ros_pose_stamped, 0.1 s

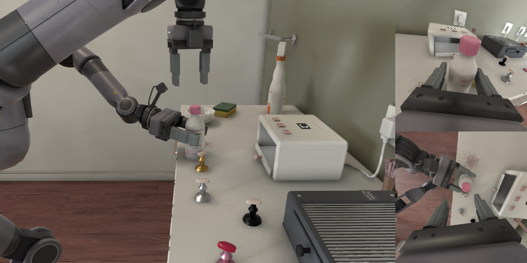R 483 -223 214, 0 0 -100, 94 -35 0, 60. L 509 -228 66, 51 -83 -21, -85 -52 0, 66. Camera 43 -771 357, 60 71 -37, 76 -64 1
right_pose: {position: {x: 0.4832, y: -0.2226, z: 0.2142}, orientation: {x: -0.821, y: -0.571, z: -0.001, w: 0.001}}
right_gripper: {position: 0.0600}
left_pose: {position: {x: 0.5091, y: -0.2277, z: 0.0662}, orientation: {x: 0.680, y: -0.380, z: 0.546, w: 0.308}}
left_gripper: {position: 0.0664}

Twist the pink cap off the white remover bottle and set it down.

right_pose: {position: {x: 0.4832, y: -0.2225, z: 0.2142}, orientation: {x: -0.821, y: -0.571, z: -0.001, w: 0.001}}
left_pose: {position: {x: 0.5091, y: -0.2277, z: 0.0621}, orientation: {x: 0.680, y: -0.380, z: 0.547, w: 0.307}}
